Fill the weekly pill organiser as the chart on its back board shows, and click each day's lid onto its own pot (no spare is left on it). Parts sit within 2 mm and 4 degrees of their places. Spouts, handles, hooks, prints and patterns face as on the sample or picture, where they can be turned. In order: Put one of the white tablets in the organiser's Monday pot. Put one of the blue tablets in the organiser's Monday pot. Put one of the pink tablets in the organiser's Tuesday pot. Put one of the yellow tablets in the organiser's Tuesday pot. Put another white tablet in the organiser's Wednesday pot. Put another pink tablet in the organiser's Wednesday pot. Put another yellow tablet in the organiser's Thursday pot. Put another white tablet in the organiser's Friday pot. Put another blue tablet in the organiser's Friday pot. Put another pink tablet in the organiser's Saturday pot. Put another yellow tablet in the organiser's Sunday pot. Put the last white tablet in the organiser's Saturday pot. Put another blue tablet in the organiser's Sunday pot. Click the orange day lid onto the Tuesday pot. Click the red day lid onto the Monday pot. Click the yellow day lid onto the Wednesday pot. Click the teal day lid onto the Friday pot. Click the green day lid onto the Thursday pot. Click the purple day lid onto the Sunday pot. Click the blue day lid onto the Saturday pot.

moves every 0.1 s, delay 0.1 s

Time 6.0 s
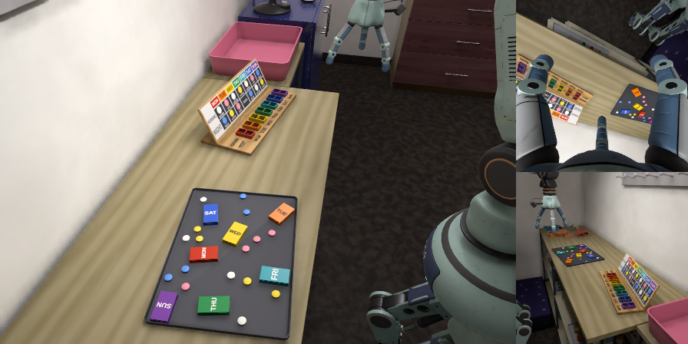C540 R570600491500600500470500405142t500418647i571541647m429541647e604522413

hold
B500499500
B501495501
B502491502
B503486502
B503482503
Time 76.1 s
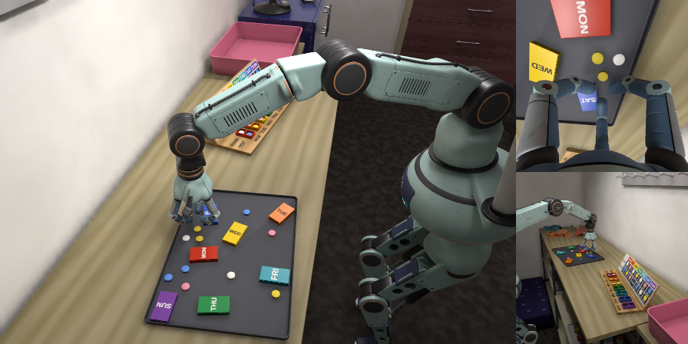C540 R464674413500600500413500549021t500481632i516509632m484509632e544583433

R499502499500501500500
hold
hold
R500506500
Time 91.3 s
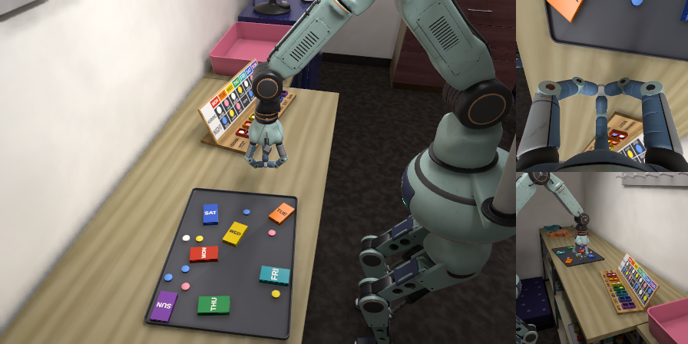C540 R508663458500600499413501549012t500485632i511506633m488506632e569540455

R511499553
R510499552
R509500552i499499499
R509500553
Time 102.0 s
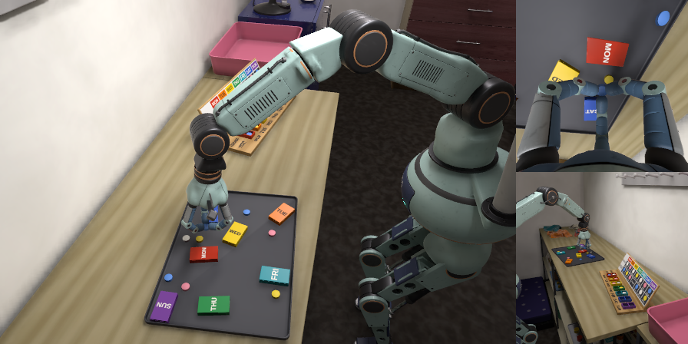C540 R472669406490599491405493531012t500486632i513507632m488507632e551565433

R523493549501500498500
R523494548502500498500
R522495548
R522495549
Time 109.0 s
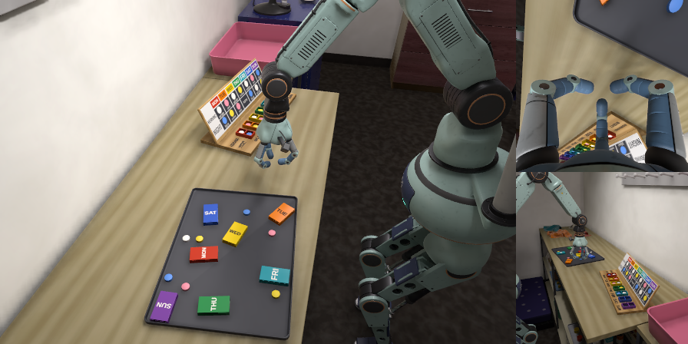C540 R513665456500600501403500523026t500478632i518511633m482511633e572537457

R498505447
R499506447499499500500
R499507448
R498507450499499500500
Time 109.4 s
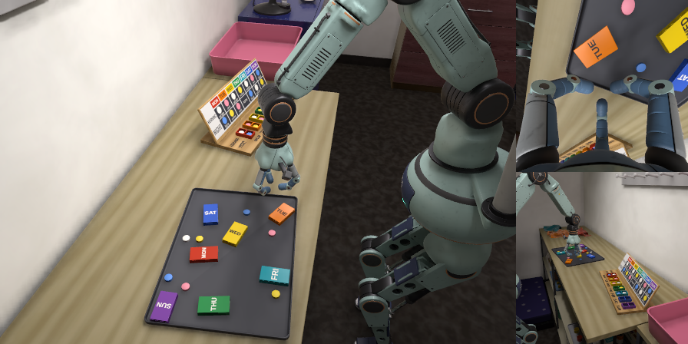C540 R512667432500600500402500522026t500478632i518511633m482511633e569539446

R498509455
R498510462499499500500
R499510470
R500510479
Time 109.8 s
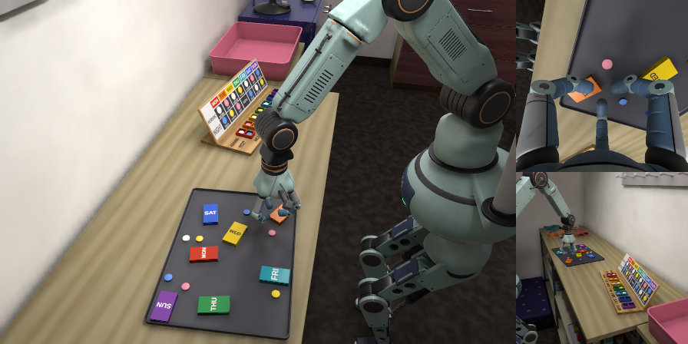C540 R511671413500600500402500521026t500478632i518511633m482511633e566544436

R500509488
R500507494
hold
R500501500
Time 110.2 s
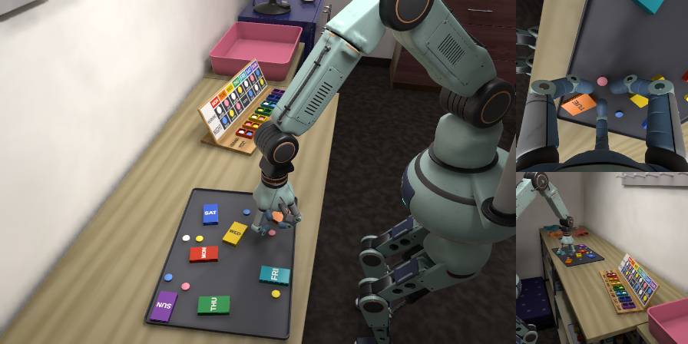C540 R511675408500600500402500520026t500478632i518511633m482511633e564547432

hold
hold
R500507500
R499513500
R499514501
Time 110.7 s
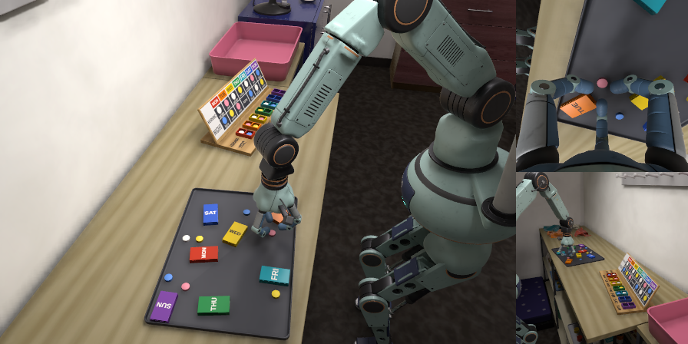C540 R511677408500600500402500520026t500478632i518511633m482511633e564548432

R500512501
R500509500
R500506500
hold
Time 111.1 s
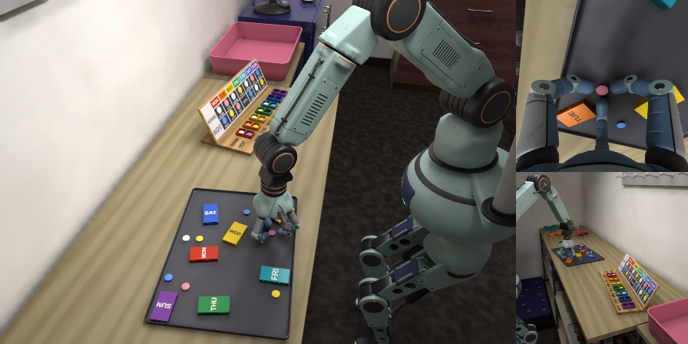C540 R511681409500600500402500520026t500478632i518511633m482511633e561551431

hold
Rt500505500i496498500m505497500
hold
Rt500505500i496498500
Rt500504501i496497500m505497500
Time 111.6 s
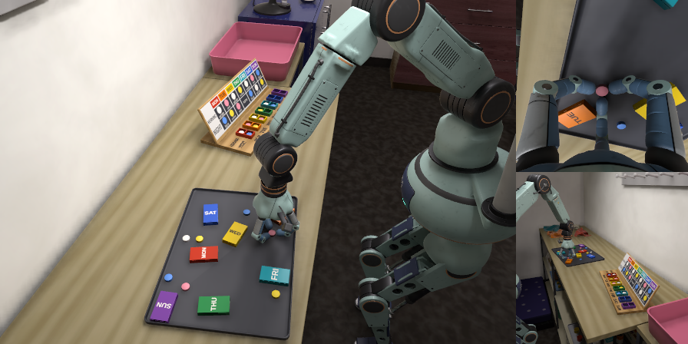C540 R511682409500600500402500520020t500482632i516509633m485509633e561552431

Ri496497500m505497500
Rt500501500i496497500m505497500
Ri498499498m502499498
Rt500503497i496498496m504498496
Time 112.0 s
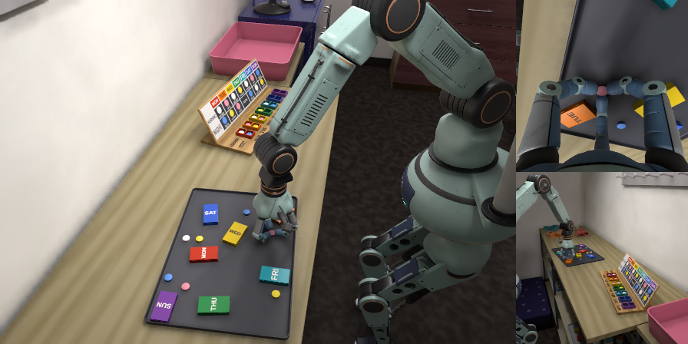C540 R511682409500600499402500520013t500485633i513508634m489506634e561551431

hold
R501497500i497498498
R501492502m503498498
R501487507
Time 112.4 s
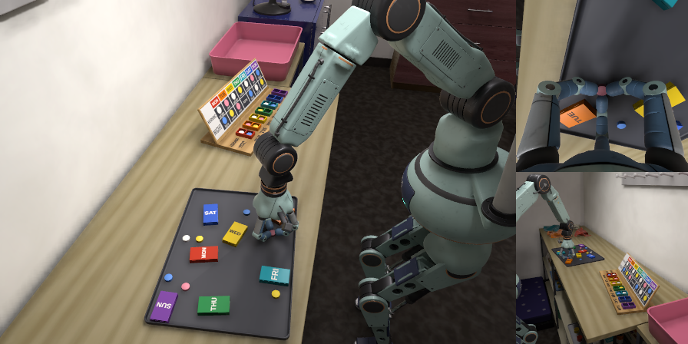C540 R511681409500600500402500520012t500485632i513508632m489506632e561551432

R503485514t500502499
R505483524501499500500
R507483533
R508484542500500500500
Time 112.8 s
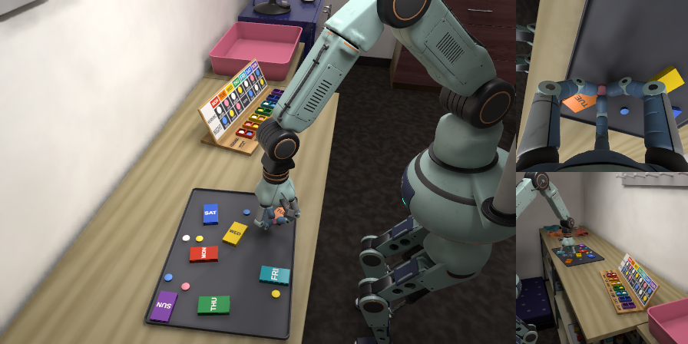C540 R512675415500600500402500520012t500485632i512508632m489506632e565546436

R509485550
R509487553
R509489554
R509492553
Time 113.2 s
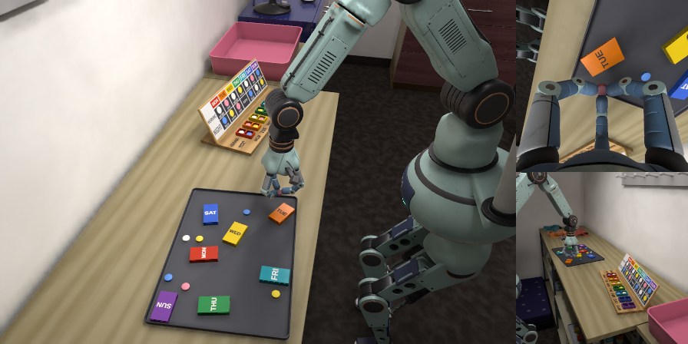C540 R516668436500600499402500520012t500485632i512508632m489506632e571538447

R509493554
R509494554i498497498
R508494555
R508496554
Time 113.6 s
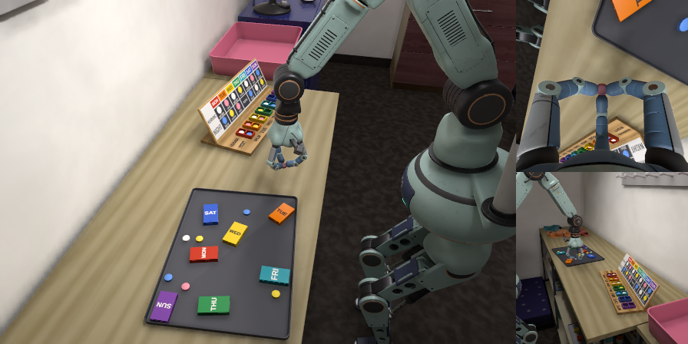C540 R521665459500600499402500520012t500485632i513507632m489506632e576534457

R507497554
R507497554
R507498554
R506499555
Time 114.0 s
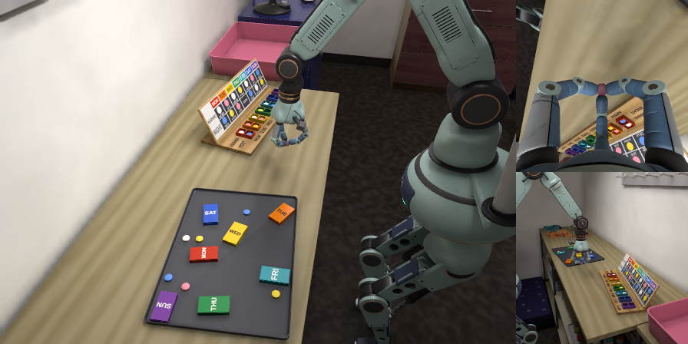C540 R524663483500600499402500520012t500485632i513506632m489506632e578534467

R505500555
R504500555
R504500554
R503502555
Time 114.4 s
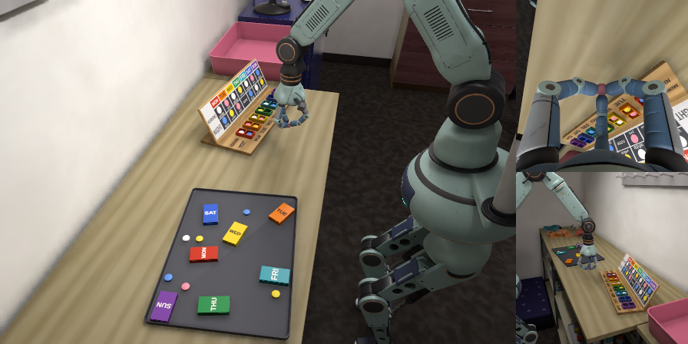C540 R526663507500600499402500520012t500485632i513506632m489506632e578537478

R502503556
R501504555
R500504554
R498505554t500503498m502498498
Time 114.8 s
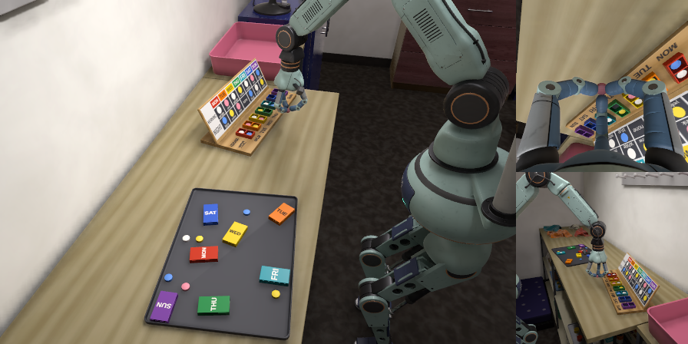C540 R528664532500600499402500520012t500485632i513506632m489506632e577544490

R496506555
R492509555
R489511553
R487512545
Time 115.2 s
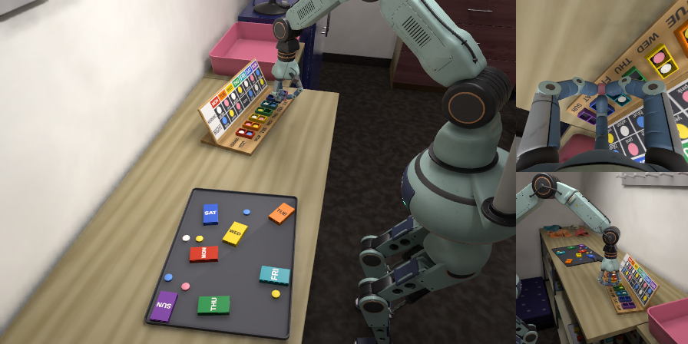C540 R526667556500600499402501520012t500485632i513506632m489506632e575556503

R484512536
R484511525
R485510516
R488507510
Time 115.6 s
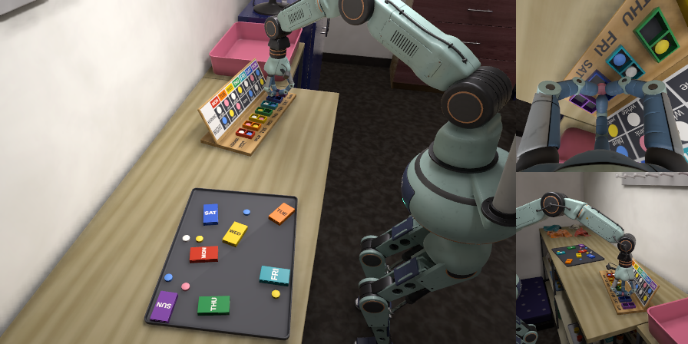C540 R520672572501600499402501520012t500485632i513506632m489506632e571573513

R491505506
hold
hold
R500500500501500501500
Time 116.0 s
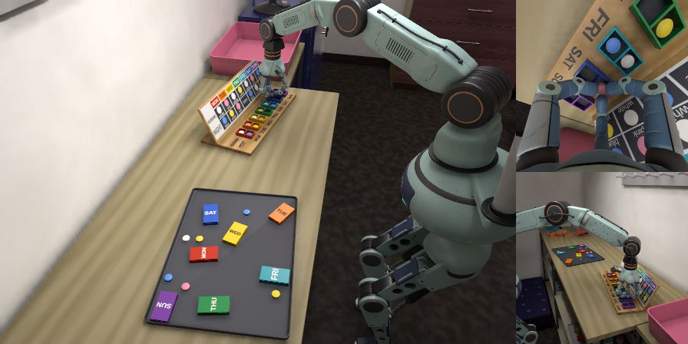C540 R516674575500600499402501520012t500485632i513506632m489506632e569580515

hold
Ri497499499m501497499
hold
R499503500500500499500
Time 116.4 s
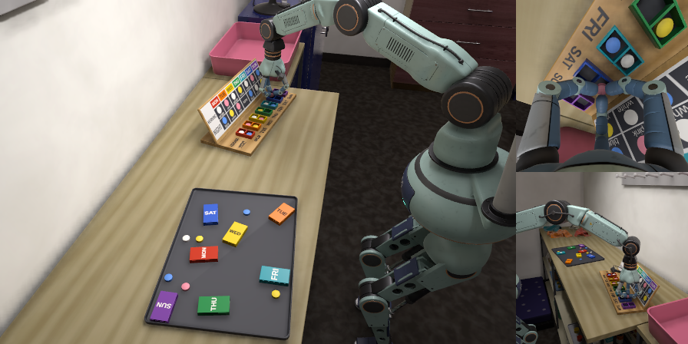C540 R516674575500600500402500520012t500485632i513506632m489506632e570579515

R499506500
R500505500500500499500
hold
R500500500m503499498
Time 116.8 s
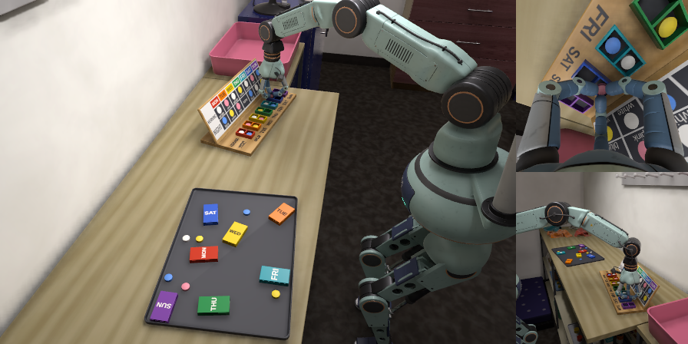C540 R516676576501600500402501520012t500486632i513507632m488505632e569581515

hold
Rt500502499m502499499
Rt500501500i499499500m501500500
Rt500499500i501501500m499500500
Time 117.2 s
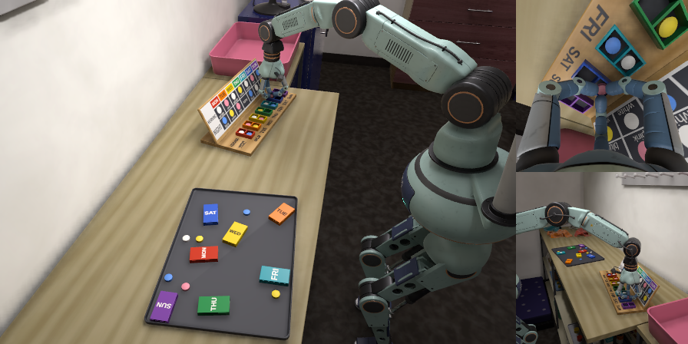C540 R516676576501600500402501520012t500486632i513507633m488505632e569581515

Rt500496500i503502500m497502500
Rt500494500i505503500m495502500
Rt500496500i504502500m495504500
hold
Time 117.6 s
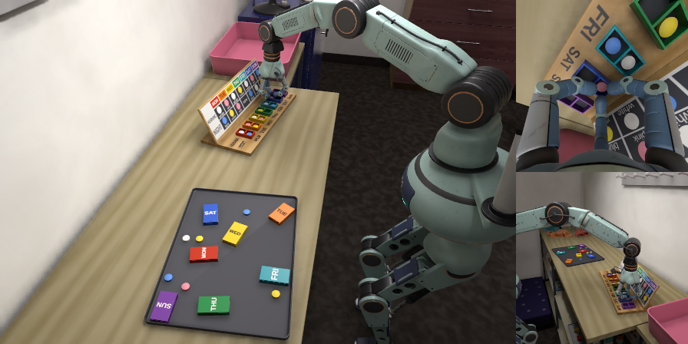C540 R516676576501600500402501520017t500482632i515508633m486506632e569581515

hold
R500499500t500499501
R499494497m500501500
R498489492t500498500i501501500m499502500
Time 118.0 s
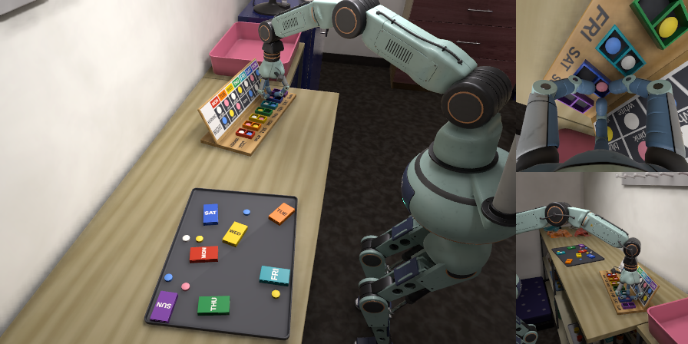C540 R516676576501600500402501520023t500480632i518510633m483509633e569581515

R496486483t500499500
R493486475m499501500
R489487465500501500500
R487488456
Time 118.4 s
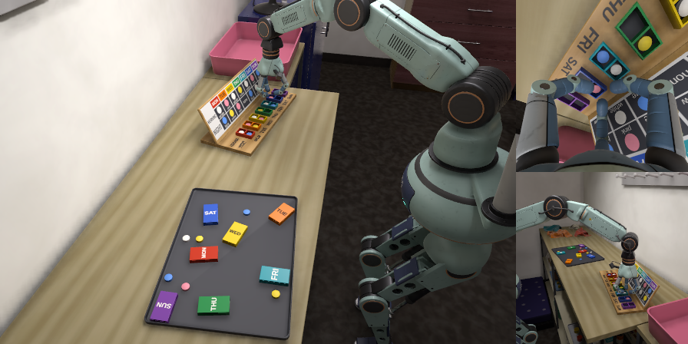C540 R514670569501600500402501520026t500479633i518510633m482511633e568574511

R486490451
R486492449
R485494448499501500500
R485495447
